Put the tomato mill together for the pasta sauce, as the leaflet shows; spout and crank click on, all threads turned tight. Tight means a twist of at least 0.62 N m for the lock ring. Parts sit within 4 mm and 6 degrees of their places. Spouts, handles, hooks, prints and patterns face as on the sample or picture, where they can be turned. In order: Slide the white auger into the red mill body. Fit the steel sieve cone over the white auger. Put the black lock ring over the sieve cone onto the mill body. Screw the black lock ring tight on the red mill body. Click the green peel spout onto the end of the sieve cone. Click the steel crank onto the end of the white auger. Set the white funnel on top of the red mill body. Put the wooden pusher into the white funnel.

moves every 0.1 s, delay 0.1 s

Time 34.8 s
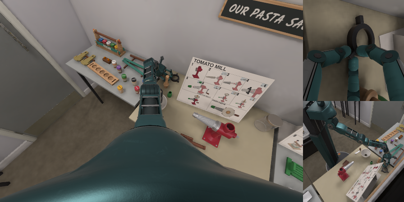C560 R535666397575567501534463414011t500486653i513507653m488507654e498606317

Rt500516491i482490488m521488486
Rt500524486i474485479m530483477
Rt500524486m529483477
Rt500518490i484491488m523487484
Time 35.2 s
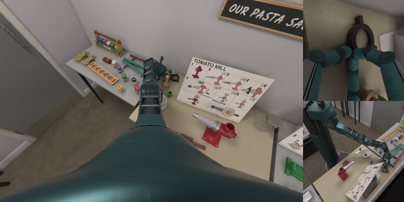C560 R535666397575566501534463414004t500488652i506504649m490506652e498606317

Rt500516491i487493491m520488486
Ri488493492m520488487
R500497500m520488487
R500493500
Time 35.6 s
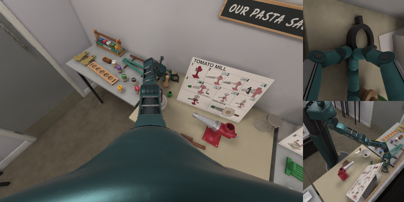C560 R535666397575566501534463414004t500488652i506503649m490506652e498606317

R500488500
R500485500t500515492i490494493m519488487
R501486500i492495494m519488487
R500490500m519488487
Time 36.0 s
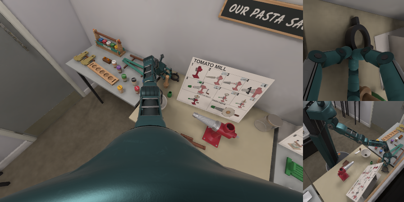C560 R534661397575567501534463414003t500488652i505503649m490506652e498608316

R500495500m518488487
Ri493495495m518488488
Rt500514492i493495495m518488487
Ri493495495m518488487
R500499500m518487487
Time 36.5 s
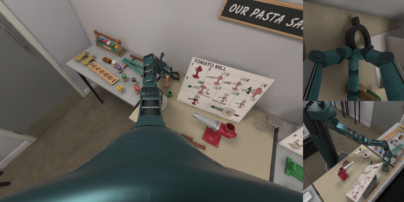C560 R535658397575567501534463414003t500488652i505503649m490506652e498609316

R500497500i493495495m518487487
R500494500t500515492i493495495m518487487e500493501
R500490500i493495495m518487487e500487501
R500486500i493495495m517487487e500484501
